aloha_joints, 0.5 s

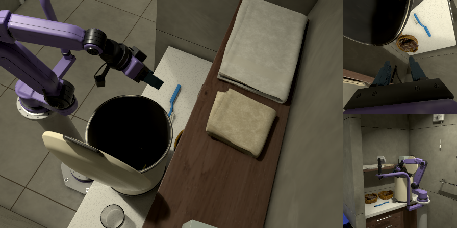R joints 0 -19 -27 123 9 44 -47, 411 117 388, 58 31 -76, -76 54 -36, 50. Camera 580 -294 1039, -10 44 -89, 92 38 9
[0.005, -0.326, -0.474, 2.141, 0.161, 0.775, -0.827, 0.53]

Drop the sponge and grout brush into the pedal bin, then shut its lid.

[-0.088, -0.251, -0.346, 2.238, 0.517, 0.631, -0.428, 0.53]
